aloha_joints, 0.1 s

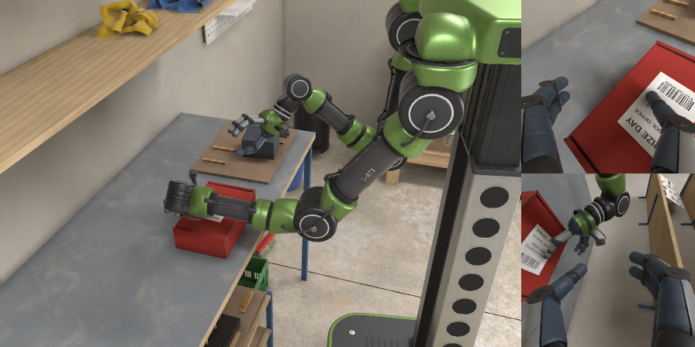R joints -2 -4 136 21 -98 -33, 529 -76 282, 72 66 -20, 9 20 98, 59, tips 0 -39 145, 12 38 147, -12 37 147. L joints -6 28 68 54 -101 20, 672 -6 100, 46 -62 -64, -87 -47 -17, 110, tips 0 64 146, 12 -63 146, -12 -63 147. Torso joints 632. Base. Camera 265 1180 1026, 13 -82 -55, -99 -14 -2
[-0.102, 0.486, 1.185, 0.934, -1.759, 0.346, 0.87, 0.000, 0.064, 0.146, 0.012, -0.063, 0.146, -0.012, -0.063, 0.147, -0.035, -0.070, 2.368, 0.374, -1.712, -0.584, 0.47, 0.000, -0.039, 0.145, 0.012, 0.038, 0.147, -0.012, 0.037, 0.147, 0.632, 0.000, 0.000, 0.000]

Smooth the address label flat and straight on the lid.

[-0.162, 0.475, 1.202, 0.931, -1.711, 0.382, 0.88, 0.000, 0.064, 0.145, 0.012, -0.063, 0.146, -0.012, -0.063, 0.147, -0.035, -0.071, 2.371, 0.375, -1.712, -0.584, 0.47, 0.000, -0.039, 0.145, 0.012, 0.038, 0.147, -0.012, 0.038, 0.147, 0.632, 0.000, 0.000, 0.000]
